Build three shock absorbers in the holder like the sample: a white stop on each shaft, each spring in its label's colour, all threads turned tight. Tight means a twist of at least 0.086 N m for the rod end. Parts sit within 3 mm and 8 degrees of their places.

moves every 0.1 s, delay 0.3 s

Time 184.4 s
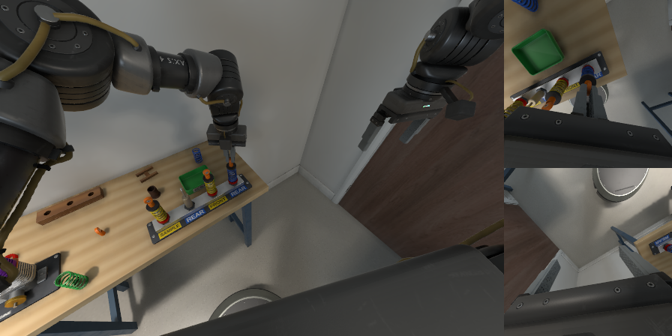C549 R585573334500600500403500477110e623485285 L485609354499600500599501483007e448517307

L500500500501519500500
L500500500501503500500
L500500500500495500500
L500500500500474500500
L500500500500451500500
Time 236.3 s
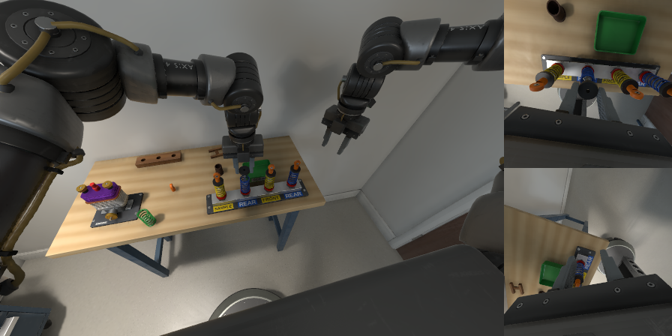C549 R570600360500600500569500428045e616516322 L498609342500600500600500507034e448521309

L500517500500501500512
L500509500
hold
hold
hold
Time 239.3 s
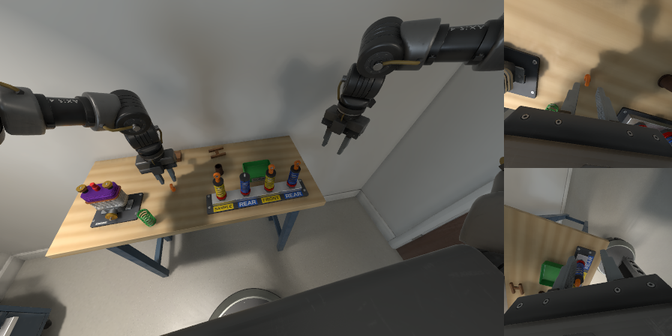C549 R570600360500600500569500428045e616516322 L426632349500600500595500530030e398532303

hold
L500510500500499500500
L501519500500498500500
L501522500
L501517501500499500500
L500510500500499500500
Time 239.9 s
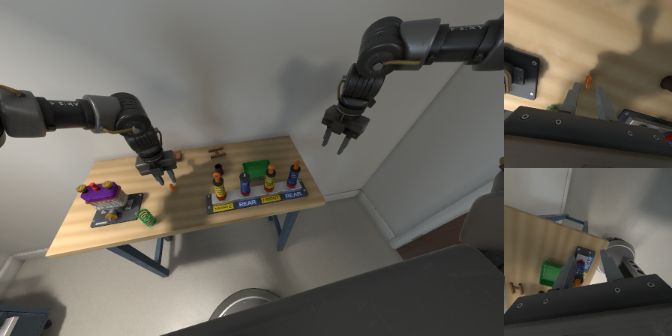C549 R570600360500600500569500428045e616516322 L426633349500600500595500531030e397533303

hold
hold
L500500499500500500470
L500500500
hold
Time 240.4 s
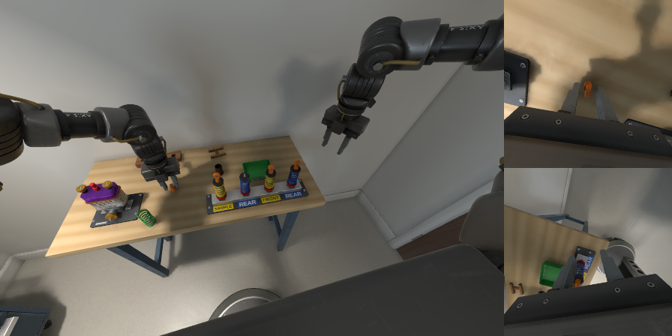C549 R570600360500600500569500428045e616516322 L426641349500600500594500533030e398539304

hold
hold
hold
hold
hold
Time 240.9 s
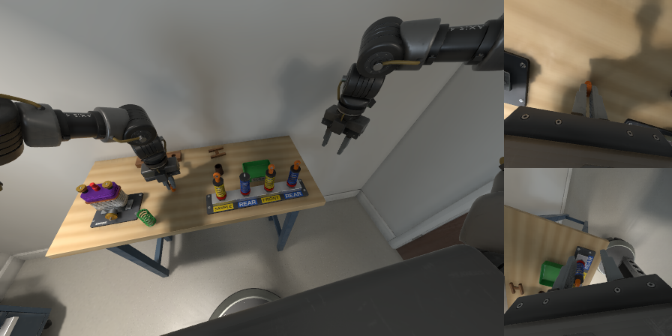C549 R570600360500600500569500428045e616516322 L426641349500600500594500533007e398539304

L504486499500498499500
L511472499500495499500
L526460498500488500500
L541456496500481500500e519474503
L550455495500476500500e525473504
L553456495500475500500
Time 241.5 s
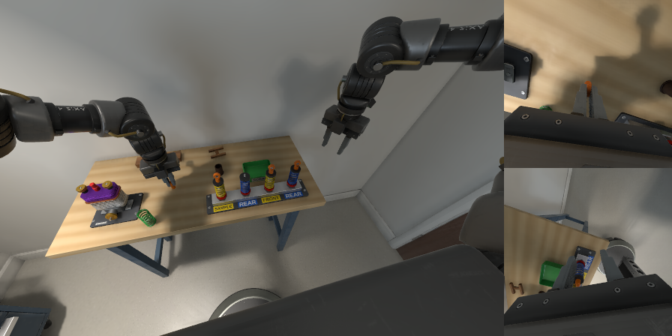C549 R570600360500600500569500428045e617516322 L429634349501600500593499537007e398536303

L553457495499475500500
L553456495499475500500e535473502
L552456495500474500500e540469500
L553457494500474500500e543466496
L553457494500474500500e545468494
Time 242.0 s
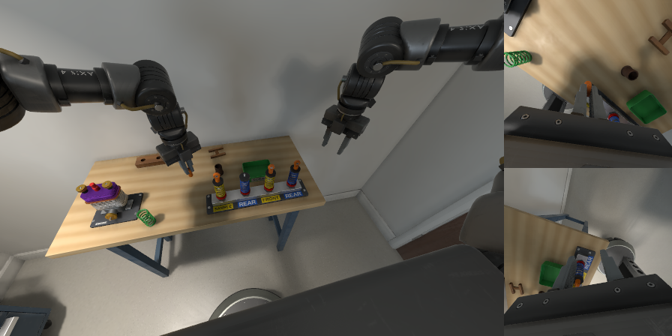C549 R570600360500600500569500428045e616516322 L453612347500600500571500570007e409524305

L553456494500474499500e547469491
L552457495500475500500e548472489
L550460495500476499500e549475487
L544470496500479500500e544481488
R500500500 L535485496500483500500e534492493
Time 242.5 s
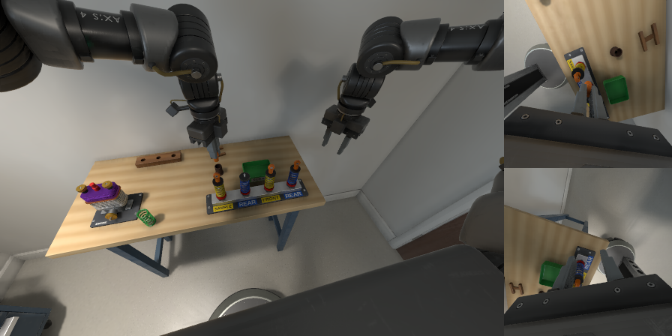C549 R570600360500600500569500428045e616516322 L481589344500600501530500595007e435505302

L523508498500489500500e518507503
L512528499500494499500e506519511
L503542501500497499500e498526515
L500546501e496527515
L500540500
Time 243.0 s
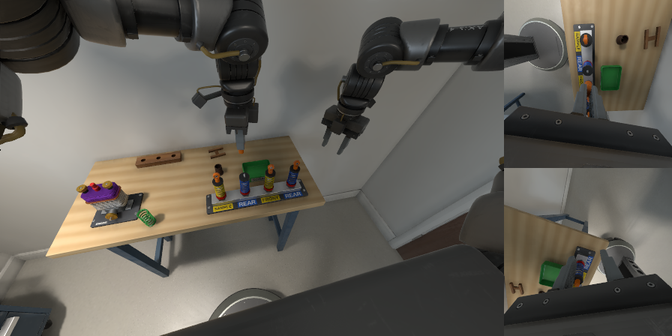C549 R570600360500600500569500428045e616516323 L497584342499600501506499600007e449502300

L500529499
L500516499
hold
hold
hold
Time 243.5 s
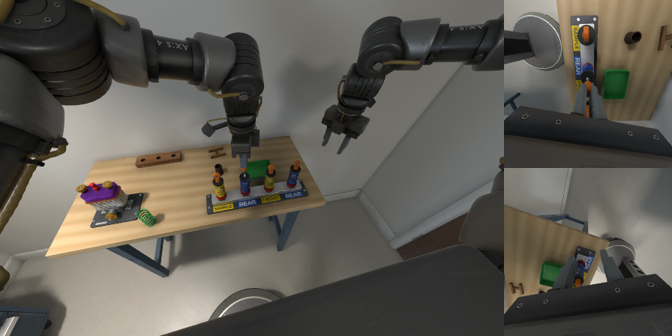C549 R570600360500600500569500428045e616516322 L497602342500600501504499600007e449513306

hold
L500500500
L500502500499500500500
L500505499
L500506499
L500506499
L500505500
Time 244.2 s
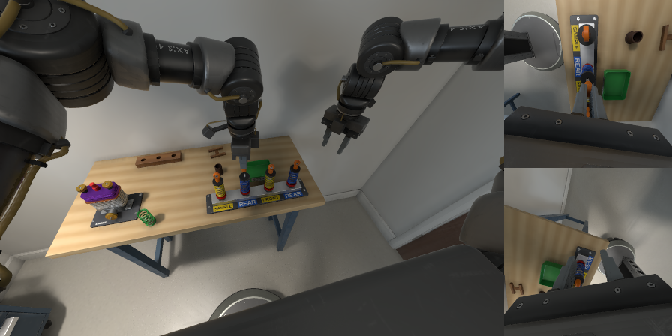C549 R570600360500600500569500428045e616516322 L497603342500600500504500600007e449514306

L500506500500499501500
L500505500500493501500
L500503500500487500500
L500502500500482500500
L500502499500481500500
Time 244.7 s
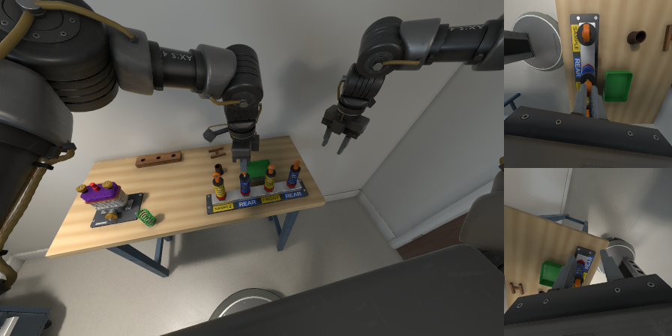C549 R570600360500600500569500428045e616516322 L497606342500600500504500600007e449516307

L500503499500482500500
L500502500500482500500
L500502500500482500500
L500503500500482500500
L500503500500482500500
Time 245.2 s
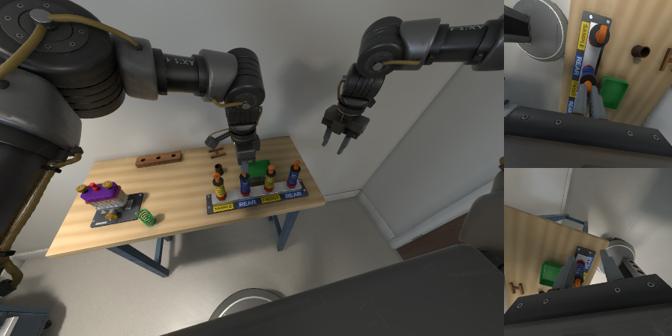C549 R570600360500600500569500428045e616516322 L498607342500600500477500597007e449520308

L499502500500483500500
L500502500500489500500
L500502499500495500500
L500502499
hold
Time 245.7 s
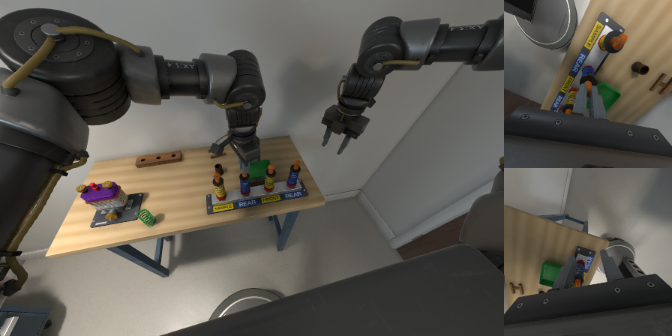C549 R570600360500600500569500428045e616516322 L498608342500600500448500586007e448523310

hold
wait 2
L499501499
hold
hold
L499501500499522500500e502492497
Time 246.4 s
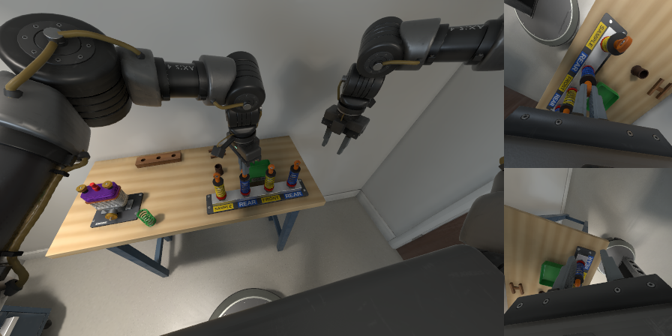C549 R570600360500600500569500428045e616516322 L498609342500600500444500583007e447524310

L499501500499544500500
L499501499500557500500
L499501499500558500500
L499501499500559501500
L499501500500558501500e511484492
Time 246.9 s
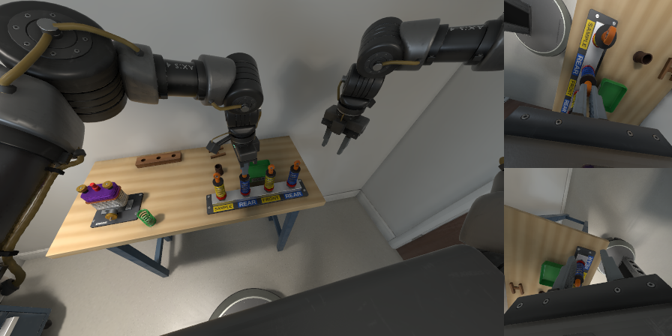C549 R570600360500600500569500428045e616516322 L498609342500600500478500598007e448521309

L499501500500559501500
L499501500500558501500
L499501500500558501500e506494496
L499501500500558501500e503499499
L499501500500558501500
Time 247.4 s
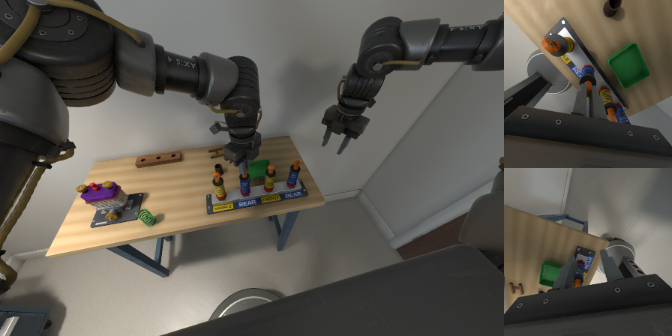C549 R570600360500600500569500428045e616516322 L497609342500600500570500571007e451514306

L499501500500559501500e501499499
L499501500501558500500e500501501
L499501501501558500500e499501501
L499501501500558500500e501500500
L499501501501558501500e501501500
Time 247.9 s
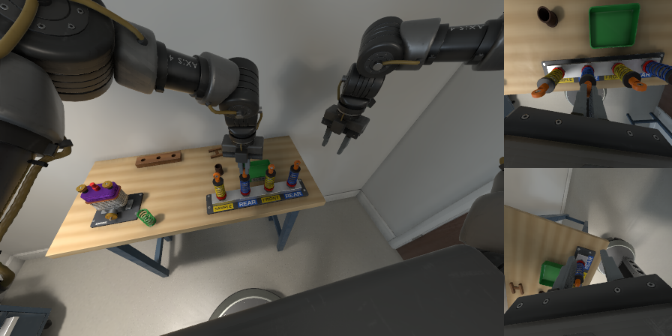C549 R570600360500600500569500428045e616516322 L498609342500600500598500481007e452512305

L500501501501558500500e501500500
L500501501501554500522e500500500
L500501501501537500500
L500501500501517500500
L500501500
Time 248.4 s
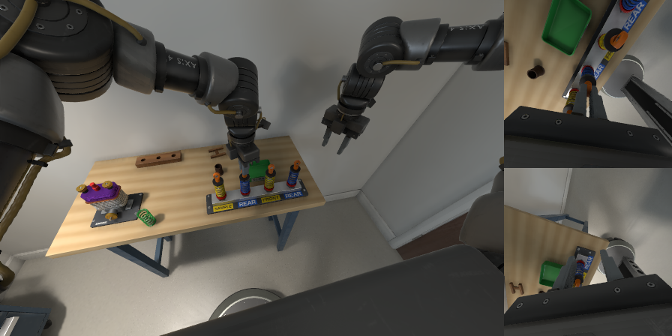C549 R570600360500600500569500428045e616516322 L497609342500600500531500405007e452512305

L500500500500495500500
L500499500500474500500
L500499500500451500500
L499500500500437500500
L499500500500434500500
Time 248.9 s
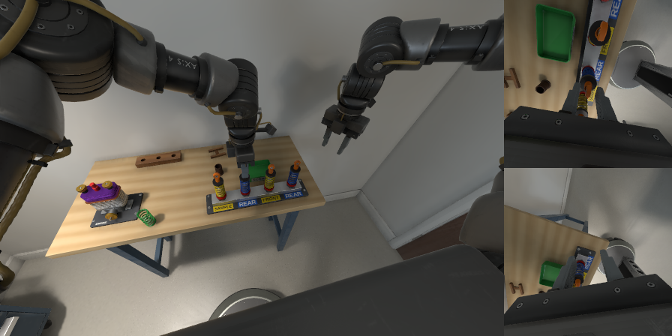C549 R570600360500600500569500428045e616516322 L497610342500600500521500402029e452512305

L499500500500434500500
L500500499500434500500
L500500499500434500500e498512505
L500499500500434500500e500506502
L500499500500435500500e502500500
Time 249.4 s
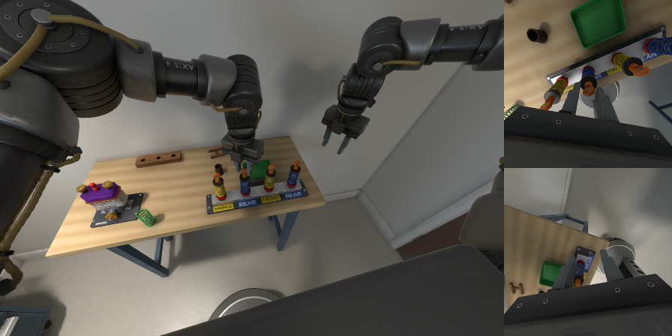C549 R570600360500600500569500428045e616516322 L497609342500600500595500469029e448519308

L500499500500434500500e502500500
L500500500500433500500e500500500
L500500499499434500500e501500500
L500500500499434500500e501500500
L500499500500439500471e500500500
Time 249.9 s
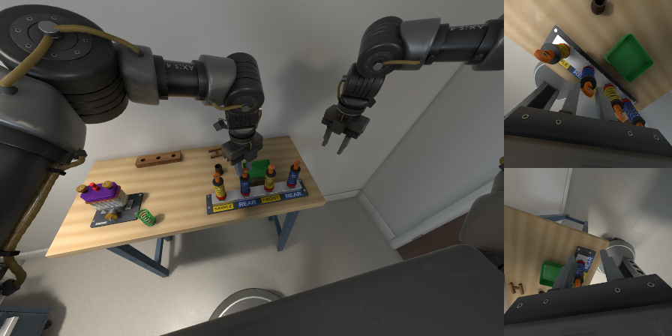C549 R570600360500600500569500428045e616516322 L497609342500600500569500572029e448522309

L500500500500458500500
L500500499500481500500
L499500500
L499500500500505500500
L499500500500526500500
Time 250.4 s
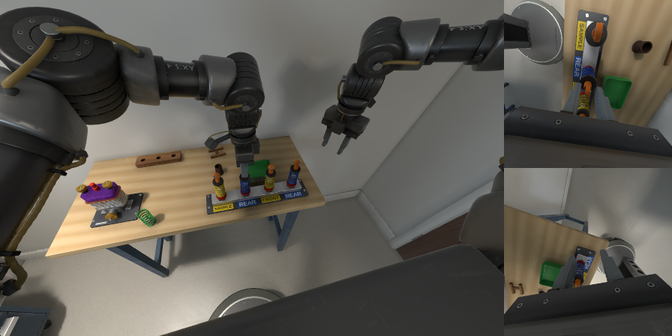C549 R570600360500600500569500428045e616516322 L498609342500600500483500599012e448523310

L500500500500549500500
L500500500500562500500e507483493
L500500499500566500500
L500500499501566500500
L500500499501566500500
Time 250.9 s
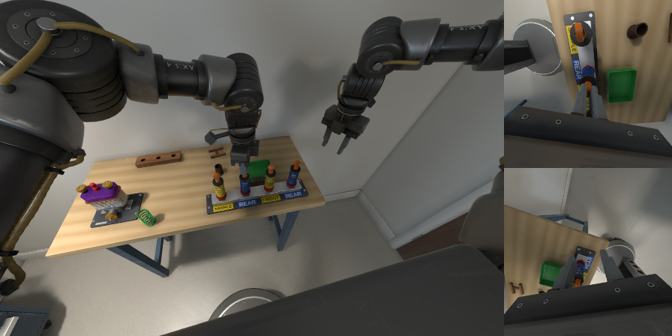C549 R570600360500600500569500428045e616516322 L497609342500600499525500597007e448521309

L499500500500566500500
L499500500500566500500e506491495
L499500500500565501500e503497498
L499500500500566501500e501500500
L499500500500566501500e501500500
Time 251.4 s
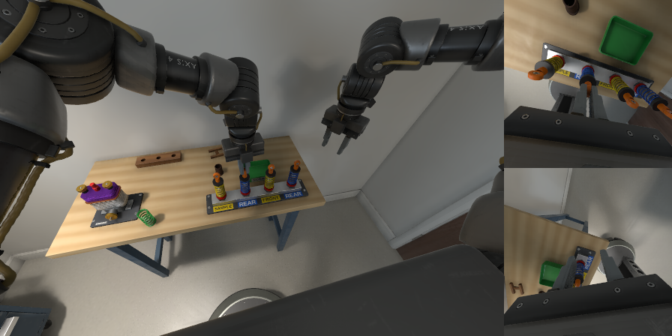C549 R570600360500600500569500428045e616516322 L497609342500600500598500519007e451513305

L499500500500566500500e500499499
L499500500501565500500e501499499
L499500500501562500522e500500500
L499500500501543501500
L500500500500519501500
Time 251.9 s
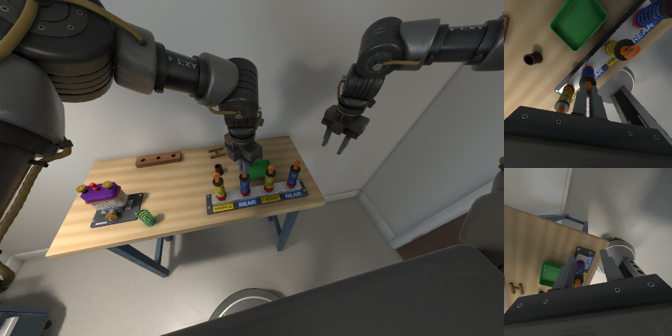C549 R570600360500600500569500428045e616516322 L497609342501600500561500421007e452512305

Le500502501
L500500500500500500500
hold
hold
hold
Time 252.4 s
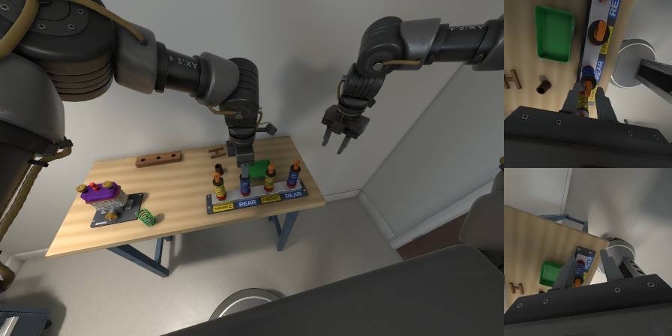C549 R570600360500600500569500428045e616516322 L497609342500600500516500401029e452512305

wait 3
L501499499500499500500
L501498499500494500500
L501498499500474500500
L500499500500452500500
L500500500500438500500
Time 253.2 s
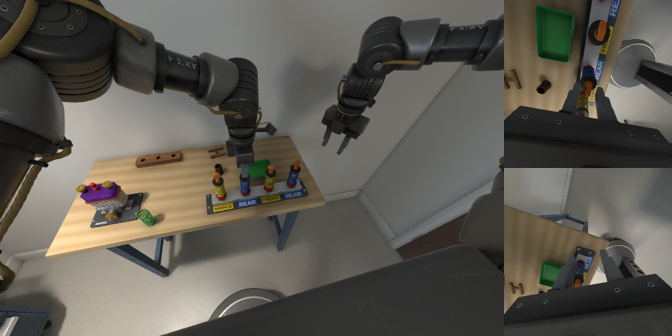C549 R570600360500600500569500428045e616516322 L497609342500600500516500401029e452512305

L499499501500434500500
L499499500500433500500
L500500500500434500500
L500500499500435500500e499510504
L500500500500435500500e500503501
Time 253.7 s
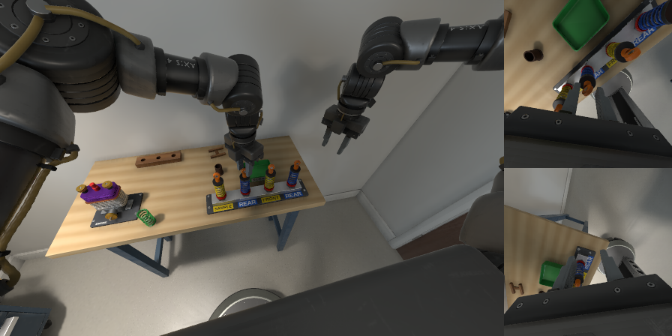C549 R570600360500600500569500428045e616516322 L498609342500600500580500440029e449517307

L500500500500434500500e501500500
L500500500500433500500e502499500
L500500499500434500500e500500500
L499499500500435500500e500500500
L500500499499435500500e500501500
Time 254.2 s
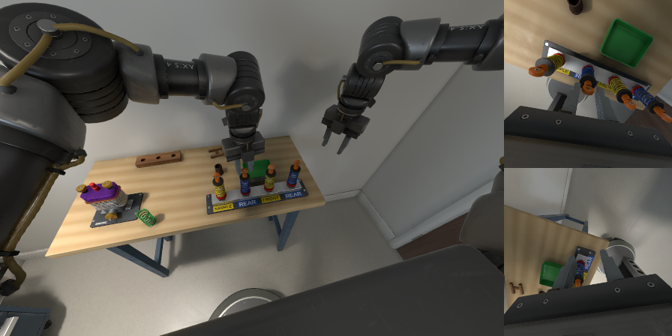C549 R570600360500600500569500428045e616516322 L498609342500600500589500546029e448522309

L500499500499438500471e499501500
L500500500500458500500
hold
hold
L499500499500505500500
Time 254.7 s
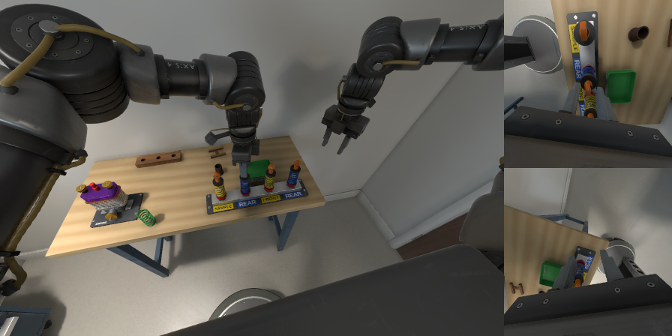C549 R570600360500600500569500428045e616516322 L498609342500600499499501600028e448522309

L500500499500525500500
L500500500500548500500
L500500500500562500500
L500500500500565500500e508482492
L500500500500567500500
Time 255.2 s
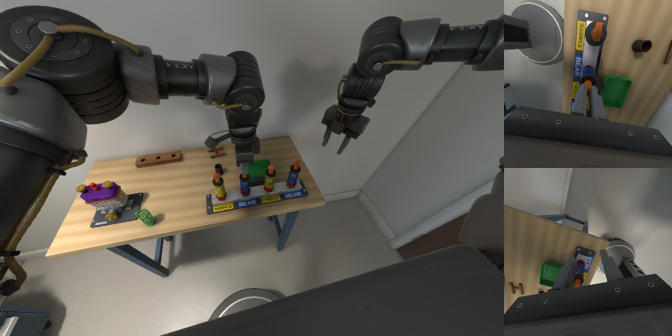C549 R570600360500600500569500428045e616516322 L498609342500600500495500600007e448522309

L500500500500567500500
L500500500500565500500
L500500500500565500500e504491495
L500500500500566500500e501496498
L500500500500566500500e498500500
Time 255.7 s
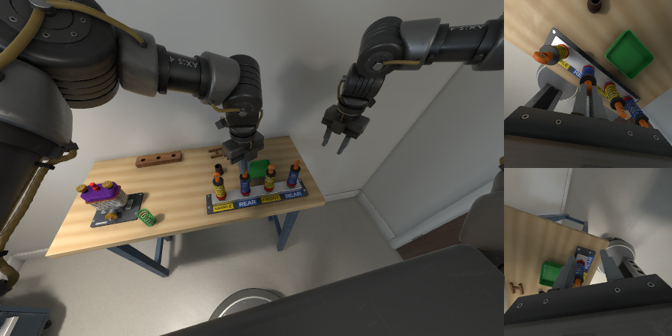C549 R570600360500600500569500428045e616516322 L498609342499600500586501550007e452514306

L500500500500566499500e498499500
L500500500500567499500e498499500
L500500500500566500500e498500500
L500500500500562500522e498500500
L500500500500542500500
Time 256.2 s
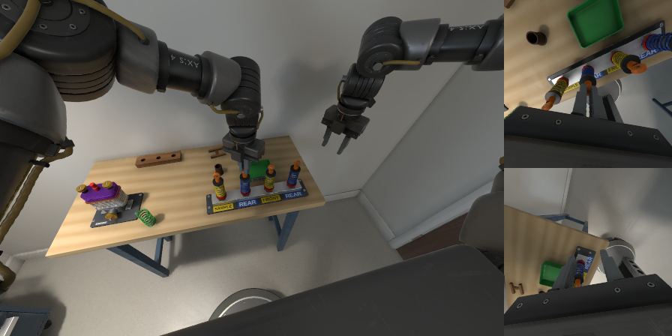C549 R570600360500600500569500428045e616516322 L498609342500600500577500436007e453512305

L500500500500519499500
hold
L499500500500495500500
L500500499500473500500
L500500500500451500500
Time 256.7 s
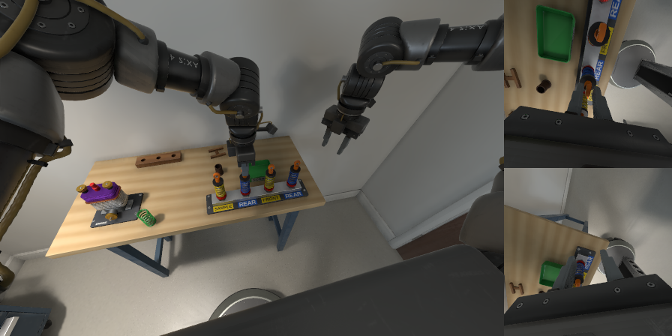C549 R570600360500600500569500428045e616516322 L498609342500600500516500401025e453512304

L500500500500438500500
L499500500500434500500
L499500500500434500500
L500500499500434500500
L500500500500434500500e498511504
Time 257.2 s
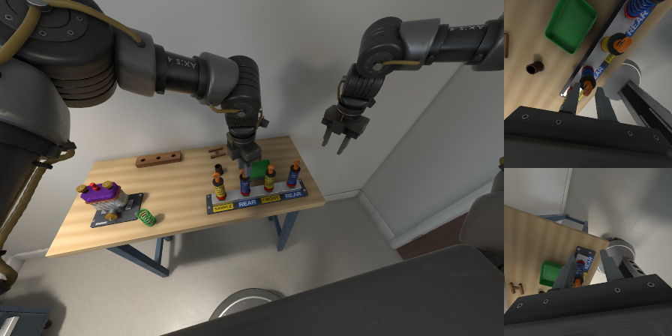C549 R570600360500600500569500428045e616516322 L498609342500600500565500424029e450515307

L500500500500434500500e500506502
L500499500499434500500e501503501
L500499499499434500500e502502501
L500500499500434500500e501500500
L499500499500434500500e501499500
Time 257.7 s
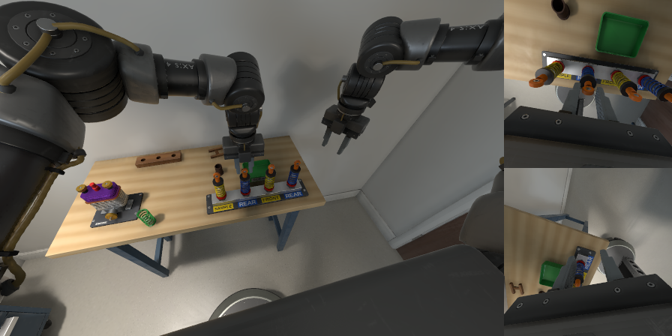C549 R570600360500600500569500428045e616516322 L498609342500600500597500525029e448521309

L500499500500435500500e500498499
L500499500500438500471e500499500
L500500500500458500500
L500500500500481500500
hold
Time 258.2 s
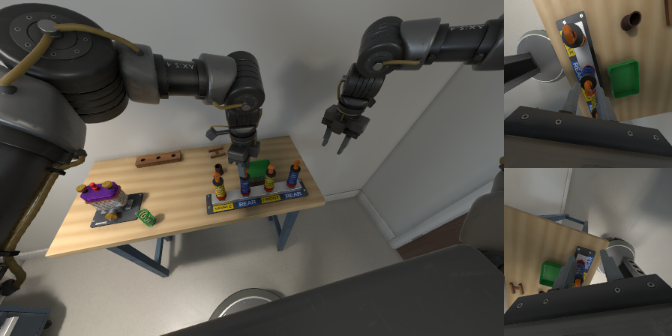C549 R570600360500600500569500428045e616516322 L498608342500600500521500598029e448522309

L499500500500504500500
L500500500500525500500
L500500500500548500500
L500500499500563500500e508483493
L500500499500566500500
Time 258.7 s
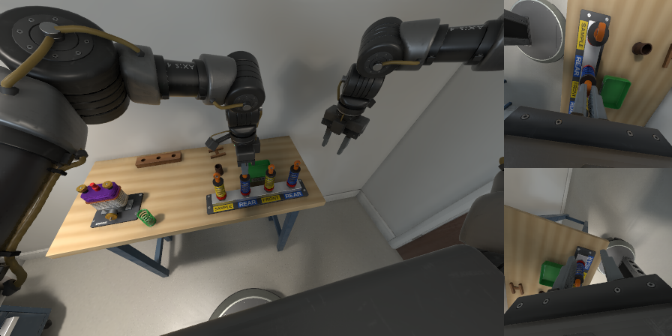C549 R570600360500600500569500428045e616516322 L498609342500600500485500599007e448522309

L500500499500566500500
L500500500500565500500
L500500500500566500500
L500500500500567500500e505492495
L500500500501567500500e502496498
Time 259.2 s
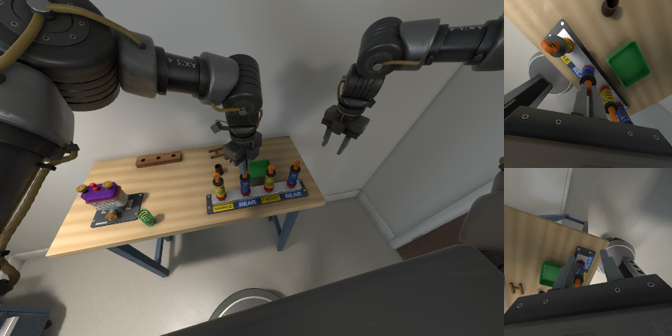C549 R570600360500600500569500428045e616516322 L498609342500600500573500569007e451515307

L500500500501566500500e499500500
L500500500500566500500e498501501
L500500500500566500500e499500500
L500500500500567500500e499499499
L500500500500563499522e498500500
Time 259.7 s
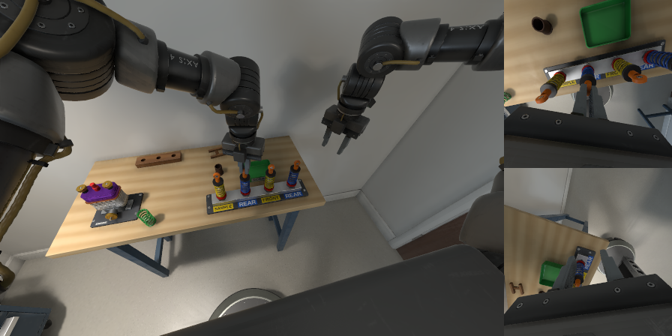C549 R570600360500600500569500428045e616516322 L498609342499600500594501465007e453512305

L500500500500541499500
L500500500500519500500
hold
L500500500
hold
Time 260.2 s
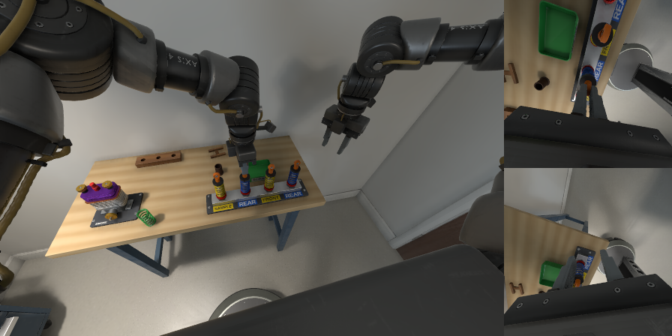C549 R570600360500600500569500428045e616516322 L498609342500600500520500402011e452512305

hold
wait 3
L500500500500499500500
L499500500500494500500
L499500500500474500500
L499500500500452499500
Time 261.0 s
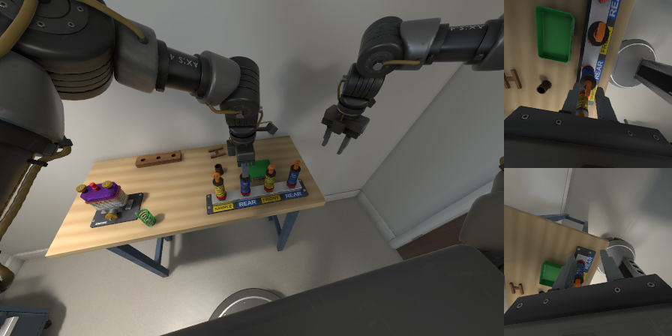C549 R570600360500600500569500428045e616516322 L498609342500600500516500401029e453511304

L500500499500439500500
L500500500500434500500
L500500500500434500500
L500500500500433500500
L500500499500435500500e497512505
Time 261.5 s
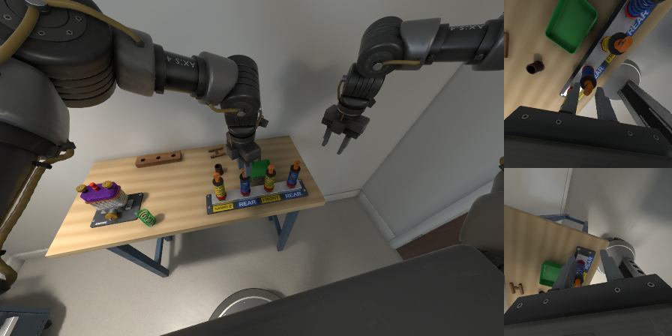C549 R570600360500600500569500428045e616516322 L498609342500600500572500431029e450517307

L499500499500434501500e499506502
L500500499500434500500e501500500
L500500500500433500500e502498499
L500499500500434500500e501499500
L500499500500435500500e501500500
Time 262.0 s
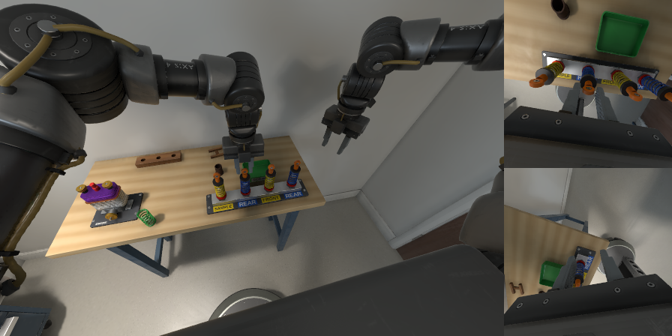C549 R570600360500600500569500428045e616516322 L498609342500600500597500524029e448522309

L500500499500434500500e501502501
L500500499500438500471e500503501
L500500500500458500500
L499500500500481500500
hold
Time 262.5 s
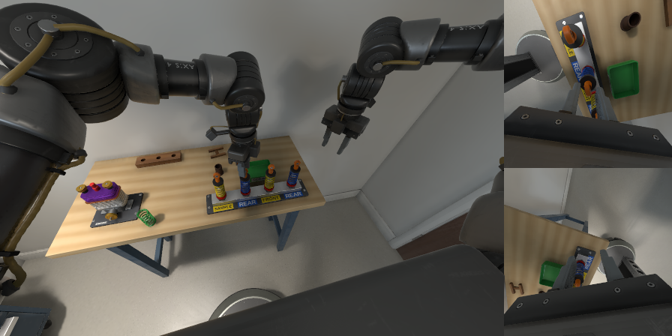C549 R570600360500600500569500428045e616516322 L498609342500600500521500598029e448522309

L500500500500505500500
L500500500500526500500e503492497
L500500500500549500500
L500500500500563500500
L500500500500566500500e507482492
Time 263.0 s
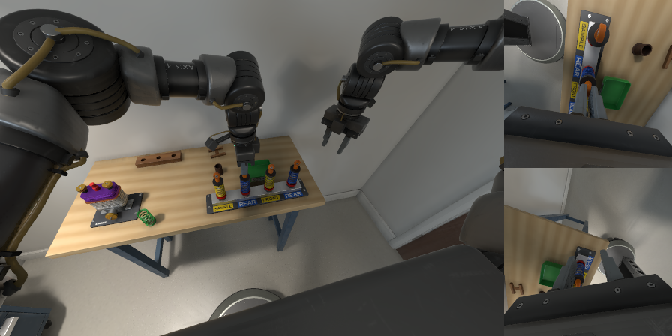C549 R570600360500600500569500428045e616516322 L498609342500600500485500599007e448523310

L500500499500566500500
L500500499500565500500
L500500499500565500500
L500500500500566500500e505492496
L500500499500566500500e501498499
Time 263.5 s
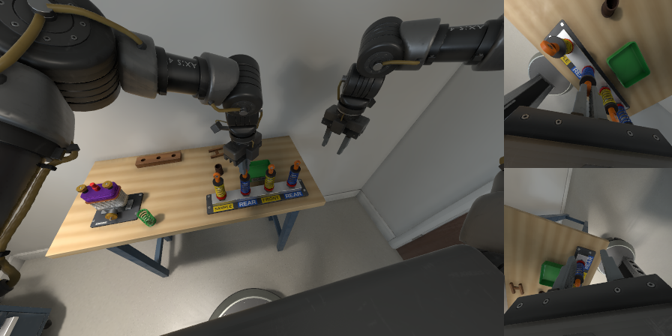C549 R570600360500600500569500428045e616516322 L498609342499600500573500568007e451515306

L500500499500566500500e499502501
L499500500499566500500e499501500
L499500500499566500500e501498499
L499500499500566500500e501499500
L500500499500562501522e499502501
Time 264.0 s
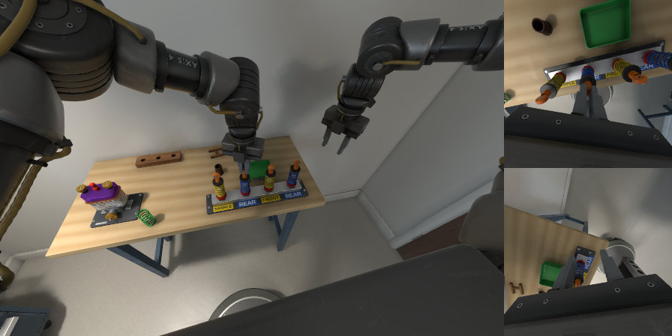C549 R570600360500600500569500428045e616516322 L498609342500600501593501464007e452512305

L499500500500541501500
L499500500500518500500
hold
L500499499500495500500
L500499500500474500500
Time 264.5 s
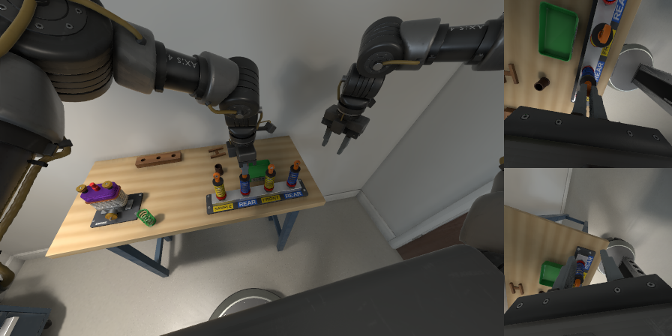C549 R570600360500600500569500428045e616516322 L498609342500600501520501402009e452512305

L500500500499451500500
L500501500499437500500
L499500500500435500500
L499500500500434500500
L500500499500434500500
